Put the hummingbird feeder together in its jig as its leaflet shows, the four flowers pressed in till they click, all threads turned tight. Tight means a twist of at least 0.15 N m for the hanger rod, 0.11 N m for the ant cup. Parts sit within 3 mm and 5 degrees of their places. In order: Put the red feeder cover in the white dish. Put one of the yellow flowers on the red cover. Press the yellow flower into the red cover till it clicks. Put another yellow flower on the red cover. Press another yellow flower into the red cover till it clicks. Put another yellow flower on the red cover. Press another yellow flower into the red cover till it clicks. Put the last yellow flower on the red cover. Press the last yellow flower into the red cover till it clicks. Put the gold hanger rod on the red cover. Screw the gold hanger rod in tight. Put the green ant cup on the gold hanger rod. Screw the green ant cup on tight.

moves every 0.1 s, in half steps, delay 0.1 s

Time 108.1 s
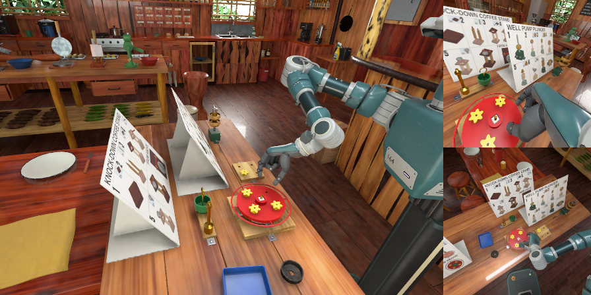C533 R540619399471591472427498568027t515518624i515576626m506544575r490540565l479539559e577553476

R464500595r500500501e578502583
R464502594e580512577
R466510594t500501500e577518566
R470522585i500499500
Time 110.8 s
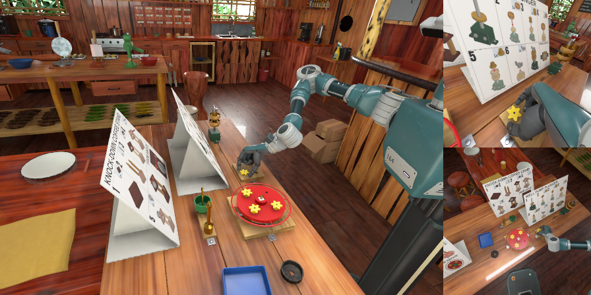C533 R529642431471592472428498569025t515519624i515575626m506544575r490540566l479539559e595565494

hold
Rt500502500i500496500
Rt500505500i500494500
Ri500493500
Rt500504500i500493499
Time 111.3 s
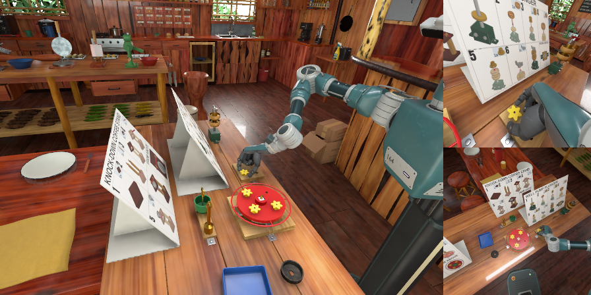C533 R529642431471592473428498569020t515522624i515570626m506544575r490540566l479539559e595566494

Rt500504500i500493500
Rt500501499i500497499
Rt500506499i500494499m500500499r500500499l500500499
Rt501510498i501490497m500500497r500500497l500500497
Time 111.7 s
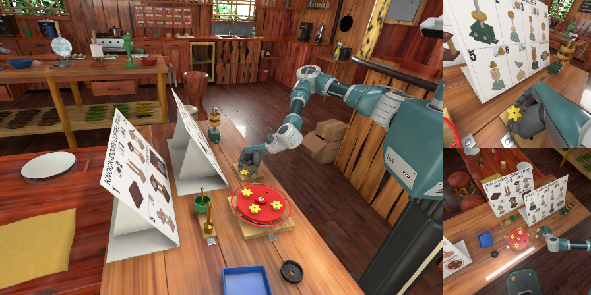C533 R529642431471592473428498569017t515523625i515567626m506544575r490540566l479539559e595566494

Rt501512498i502489497l501500497
Rt501513498i502488497m500500497r500500497
Rt501513497m500500497r500500497l501501498
Rm500500497l500500498
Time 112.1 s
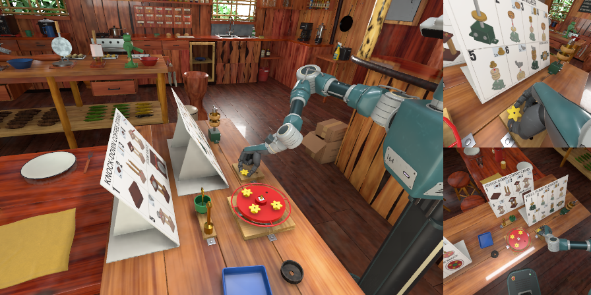C533 R529642431471592473428498569015t515524624i516566626m507544571r490540563l479539556e595566494

Rm500500497r500500497l500500498
Rt501511497m500500497r500500497l500500498
hold
R501496498t501512497m500500497r500501498l500501498
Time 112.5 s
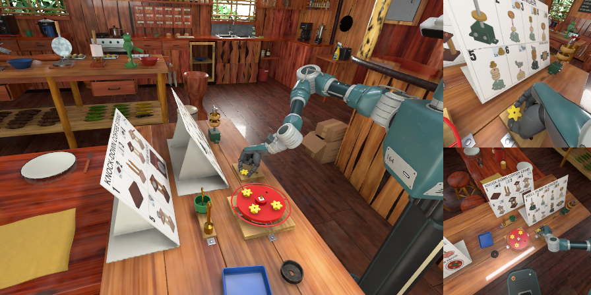C533 R529642431471592473428498569015t515525624i515566626m507544568r490540560l479540554e595566494

R501482498
R503462499m500500497r500501498
R503442499
R504428495m500501498r499501499l500501499
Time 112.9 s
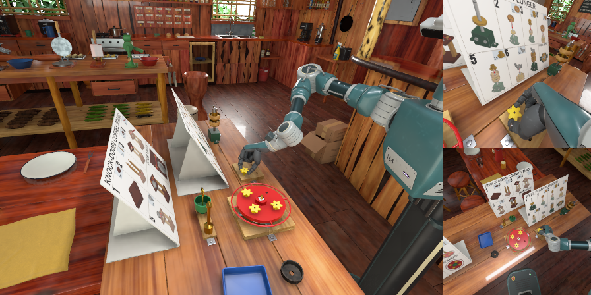C533 R529638431471592473428498569015t515525624i515566626m507544565r491541558l479540552e596564495

R510416484e513462504
R515414469e501458496
R530444441500498500500r500502499e474466477
R544480413
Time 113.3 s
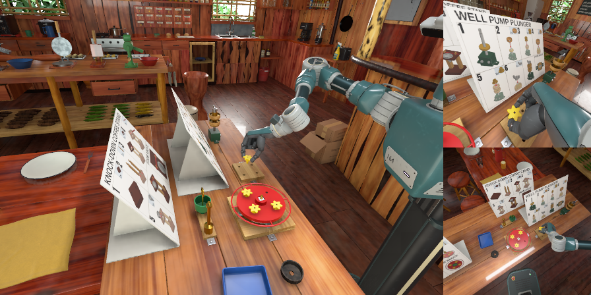C533 R531620427470591472428497569016t515525624i515566626m507545563r490541557l478541551e596555494

R550498401
R551502399
R548506408
R541514421e435502423
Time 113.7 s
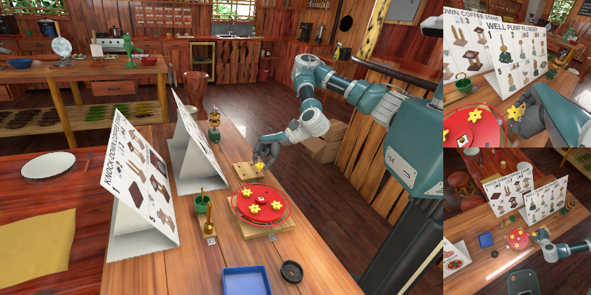C533 R540619409471591472427497569016t515525624i515566626m507545563r490543556l478542551e583553482

R528526448e456510443
R515534475
R504524493
hold
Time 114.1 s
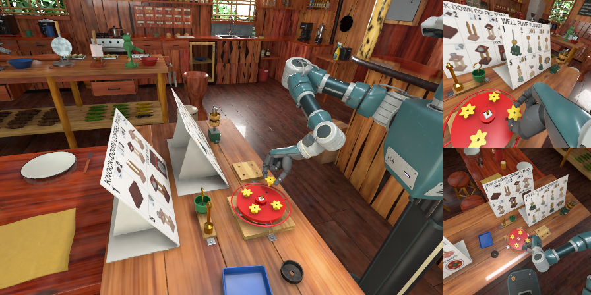C533 R545624397471592473427497569016t515525624i515566626m507545563r490543556l478542551e572555470

hold
hold
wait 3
R501500496
R498502493
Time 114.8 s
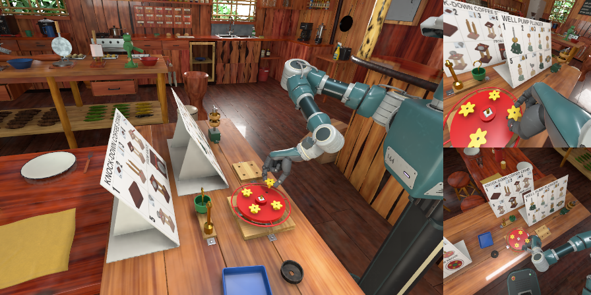C533 R545625397471591472427497569016t515525624i515566626m507545563r490543556l478542551e572556470

R497502491
R497502489
R497504489
R497504491
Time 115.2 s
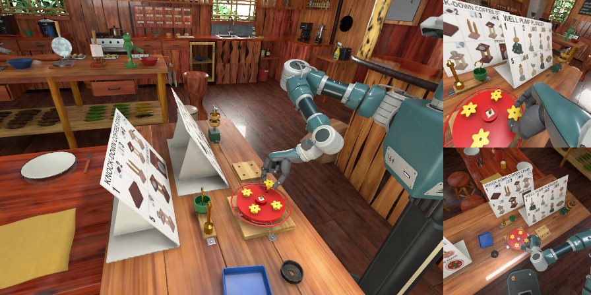C533 R544626395471591472427497569016t515525624i515566626m507545563r490543556l478542551e570556468

R498504493
R499506496
R501506496
R501506496
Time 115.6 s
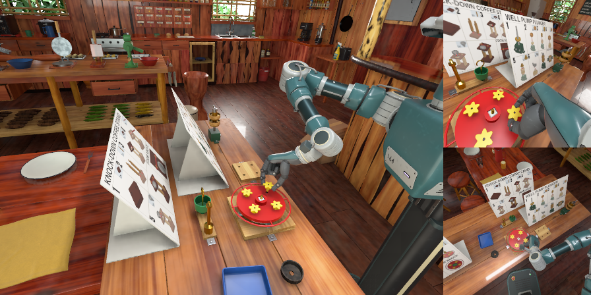C533 R544627395471591472427498569016t515525624i515566626m507545563r490543556l478542551e570557467

R501506498500500500500
R503504499
R503504499
R503504497
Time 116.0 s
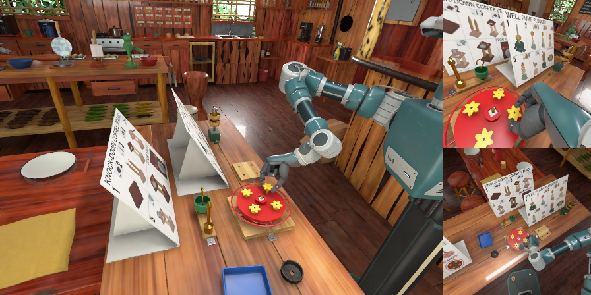C533 R543628394471591472427498569016t515525624i515566626m507545563r490543556l478541551e570558467

R501506496
R503506499
R503506499
R503508499
